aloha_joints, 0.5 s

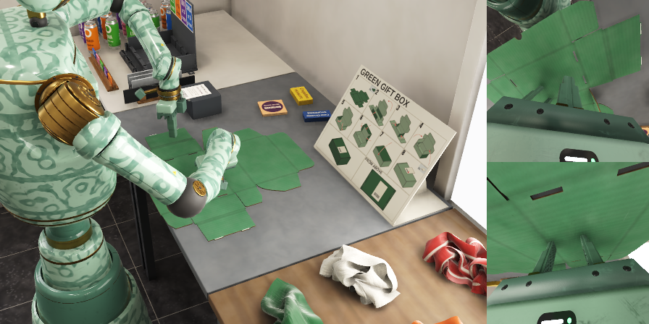R joints 42 19 -65 81 82 -71 -23, 429 11 838, 1 53 -85, -100 1 0, 48. L joints 93 36 -119 116 96 -71 66, 364 138 933, -1 -7 -100, 60 80 -6, 0. Torso joints 412. Base. Camera -75 -1302 1903, 34 73 -59, 90 -43 -1
[1.624, 0.623, -2.079, 2.023, 1.683, -1.237, 1.147, 0.00, 0.739, 0.323, -1.142, 1.411, 1.437, -1.233, -0.398, 0.44, 0.412, 0.000, 0.000, 0.000]

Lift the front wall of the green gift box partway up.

[1.575, 0.539, -2.124, 2.199, 1.535, -1.292, 1.088, 0.00, 0.730, 0.308, -1.147, 1.378, 1.415, -1.216, -0.420, 0.44, 0.411, 0.000, 0.000, 0.000]
